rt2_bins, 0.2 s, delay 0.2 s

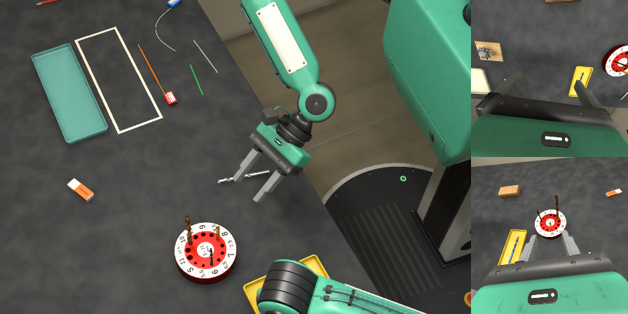R 516 46 149, 74 28 -62, 35 -94 0, 50. L 585 372 199, 0 0 -100, 0 -100 0, 110. Camera 785 727 1340, -19 -53 -83, -94 34 0

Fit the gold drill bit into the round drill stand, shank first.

1 128 128 128 128 128 128 138 128 128 128 128 128 128 0
